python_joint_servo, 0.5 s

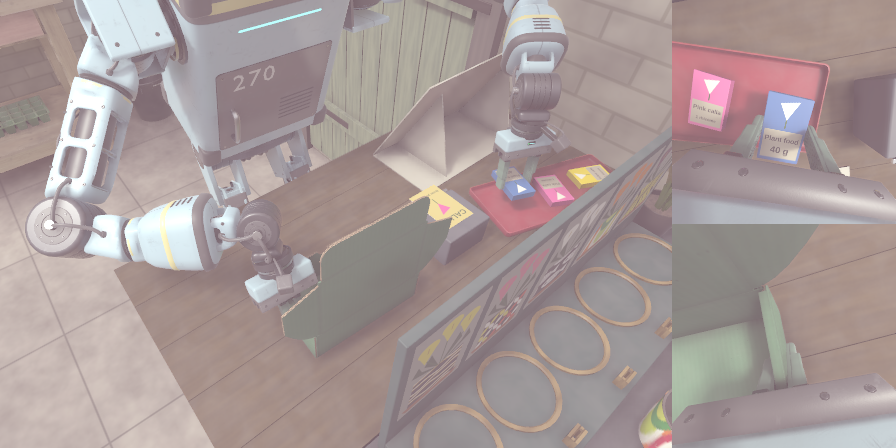R joints 59 43 -62 114 29 -80 62, 489 -204 21, 47 0 -88, 0 -100 0, 9. L joints 117 64 -119 103 -95 60 -159, 478 373 74, 12 -4 -99, -34 -94 0, 55. Torso joints 459. Base. Camera 873 -387 736, -56 39 -73, 57 82 0
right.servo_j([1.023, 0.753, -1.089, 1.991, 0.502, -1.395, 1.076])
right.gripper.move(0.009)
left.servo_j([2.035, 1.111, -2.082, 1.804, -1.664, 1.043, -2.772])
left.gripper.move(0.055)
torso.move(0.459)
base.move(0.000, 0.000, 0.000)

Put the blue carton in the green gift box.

right.servo_j([1.028, 0.755, -1.086, 1.997, 0.502, -1.399, 1.075])
right.gripper.move(0.000)
left.servo_j([2.149, 0.886, -2.047, 1.838, -1.592, 1.151, -2.436])
left.gripper.move(0.053)
torso.move(0.458)
